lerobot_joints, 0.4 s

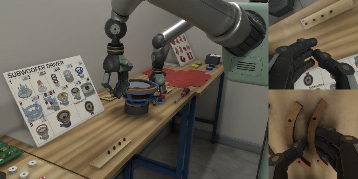R joints 96 34 -121 101 -63 -1 -23, 505 -199 868, 0 -1 -100, -100 2 0, 10, tips 0 -18 145, 23 13 147, 0 9 147, -23 13 147. L joints 129 51 -129 118 -74 17 31, 465 299 1054, -1 1 -100, 50 86 0, 0, tips 0 7 144, 23 -2 145, 0 -7 148, -23 -2 145. Torso joints 783. Base. Camera -15 1076 1380, 43 -84 -32, -88 -47 3
{"right_j1.pos": 95.9, "right_j2.pos": 34.2, "right_j3.pos": -121.0, "right_j4.pos": 101.3, "right_j5.pos": -62.6, "right_j6.pos": -0.7, "right_j7.pos": -23.4, "right_grip.pos": 8, "right_thumb_x.pos": 0.0, "right_thumb_y.pos": -18.1, "right_thumb_z.pos": 145.4, "right_index_x.pos": 23.0, "right_index_y.pos": 12.6, "right_index_z.pos": 146.8, "right_middle_x.pos": 0.0, "right_middle_y.pos": 9.4, "right_middle_z.pos": 147.0, "right_ring_x.pos": -23.0, "right_ring_y.pos": 12.6, "right_ring_z.pos": 146.6, "left_j1.pos": 129.2, "left_j2.pos": 51.3, "left_j3.pos": -128.9, "left_j4.pos": 118.0, "left_j5.pos": -74.0, "left_j6.pos": 17.5, "left_j7.pos": 30.6, "left_grip.pos": 0, "left_thumb_x.pos": 0.0, "left_thumb_y.pos": 7.5, "left_thumb_z.pos": 143.7, "left_index_x.pos": 23.0, "left_index_y.pos": -2.2, "left_index_z.pos": 145.4, "left_middle_x.pos": 0.0, "left_middle_y.pos": -6.7, "left_middle_z.pos": 147.6, "left_ring_x.pos": -23.0, "left_ring_y.pos": -2.1, "left_ring_z.pos": 145.5, "t1.pos": 782.7, "forward.pos": 0.0, "left.pos": 0.0, "turn_left.pos": 0.0}

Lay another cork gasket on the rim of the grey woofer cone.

{"right_j1.pos": 97.9, "right_j2.pos": 34.9, "right_j3.pos": -120.2, "right_j4.pos": 102.8, "right_j5.pos": -64.3, "right_j6.pos": 0.5, "right_j7.pos": -23.3, "right_grip.pos": 0, "right_thumb_x.pos": 0.0, "right_thumb_y.pos": -8.6, "right_thumb_z.pos": 142.7, "right_index_x.pos": 23.0, "right_index_y.pos": 8.1, "right_index_z.pos": 145.9, "right_middle_x.pos": 0.0, "right_middle_y.pos": 6.4, "right_middle_z.pos": 146.0, "right_ring_x.pos": -23.0, "right_ring_y.pos": 9.2, "right_ring_z.pos": 145.0, "left_j1.pos": 129.2, "left_j2.pos": 51.4, "left_j3.pos": -128.9, "left_j4.pos": 118.1, "left_j5.pos": -74.0, "left_j6.pos": 17.5, "left_j7.pos": 30.6, "left_grip.pos": 0, "left_thumb_x.pos": 0.0, "left_thumb_y.pos": 6.6, "left_thumb_z.pos": 143.3, "left_index_x.pos": 23.0, "left_index_y.pos": -2.5, "left_index_z.pos": 145.6, "left_middle_x.pos": 0.0, "left_middle_y.pos": -3.1, "left_middle_z.pos": 146.5, "left_ring_x.pos": -23.0, "left_ring_y.pos": -2.4, "left_ring_z.pos": 145.6, "t1.pos": 782.7, "forward.pos": 0.0, "left.pos": 0.0, "turn_left.pos": 0.0}
